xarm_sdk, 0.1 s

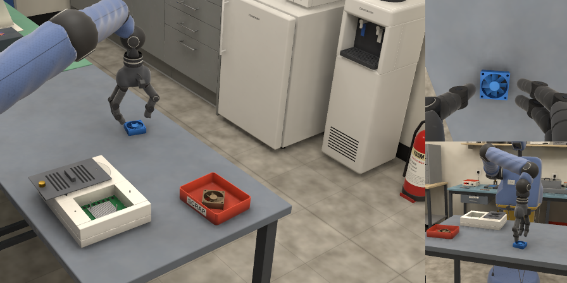R 940 138 64, -1 0 -100, -97 26 0, 67, tips 0 -46 177, 15 44 178, -15 44 178. Camera 14 -1387 1020, 55 66 -51, 79 -62 5
arm.set_servo_cartesian([939.5, 138.1, 63.7, 179.7, -0.1, -105.0])
arm.set_gripper_position(375)
arm.move_thumb(0.0, -45.5, 176.8)
arm.move_index(15.2, 44.1, 178.2)
arm.move_middle(-15.2, 44.1, 178.0)

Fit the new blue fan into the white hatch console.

arm.set_servo_cartesian([944.2, 143.3, 64.5, 180.1, 0.0, -105.4])
arm.set_gripper_position(378)
arm.move_thumb(0.0, -45.8, 176.8)
arm.move_index(15.2, 44.5, 178.2)
arm.move_middle(-15.2, 44.4, 178.0)
